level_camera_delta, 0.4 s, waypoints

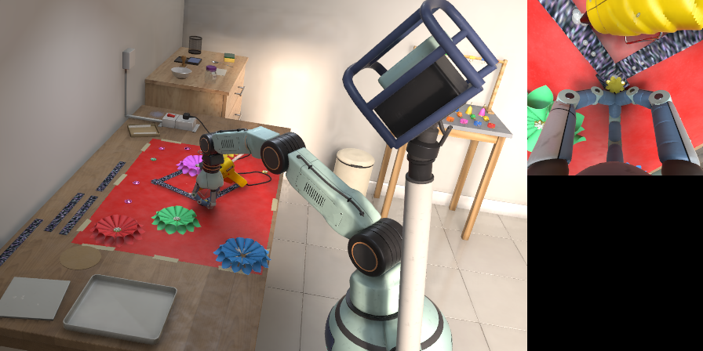R -81 964 1608, -1 100 4, 100 2 -9, 0, tips 0 -8 133, 6 4 133, -6 3 134. Base. Camera 1722, 6 45 89, 99 -13 0

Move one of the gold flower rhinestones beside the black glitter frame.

R499491507500499501500t500502498i497498497m504498497 B500500500
